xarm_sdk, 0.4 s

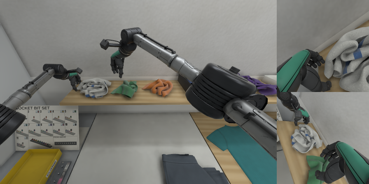R 640 107 1303, 7 5 -100, 81 58 8, 41, tips 15 19 124, 21 75 125, 4 75 125, -13 75 122, -28 77 110. L 739 402 1172, 20 3 -98, -97 -12 -20, 55, tips 15 -12 124, 21 -81 125, 4 -81 125, -13 -82 122, -28 -84 109. Base. Head 0 32. Camera 90 0 1531, 85 0 -53, 0 -100 0
right.set_servo_cartesian([640.1, 107.0, 1303.1, 175.2, -0.2, 125.8])
right.set_gripper_position(361)
right.move_thumb(15.1, 18.9, 124.5)
right.move_index(21.3, 74.8, 125.4)
right.move_middle(4.1, 74.6, 125.5)
right.move_ring(-12.6, 75.0, 121.9)
right.move_little(-27.9, 77.1, 109.6)
left.set_servo_cartesian([738.7, 402.5, 1171.9, -168.3, 0.5, -82.9])
left.set_gripper_position(483)
left.move_thumb(14.8, -11.8, 124.0)
left.move_index(21.1, -81.4, 125.2)
left.move_middle(3.9, -81.4, 125.2)
left.move_ring(-12.8, -81.7, 121.6)
left.move_little(-27.7, -83.5, 109.3)
base.move(0.0, 0.0, 0.0)
head.move(-0.1, 32.1)

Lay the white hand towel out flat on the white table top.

right.set_servo_cartesian([640.0, 106.9, 1303.2, 175.2, -0.2, 125.8])
right.set_gripper_position(362)
right.move_thumb(15.0, 18.9, 124.4)
right.move_index(21.4, 75.3, 125.4)
right.move_middle(4.1, 74.5, 125.5)
right.move_ring(-12.7, 75.7, 121.9)
right.move_little(-27.9, 77.3, 109.6)
left.set_servo_cartesian([739.3, 402.8, 1168.5, -168.3, 0.4, -82.9])
left.move_thumb(14.9, -11.9, 124.0)
left.move_index(21.1, -81.2, 125.2)
left.move_middle(3.9, -81.2, 125.2)
left.move_ring(-12.8, -82.3, 121.6)
left.move_little(-27.6, -84.0, 109.3)
base.move(0.1, 0.2, 0.0)
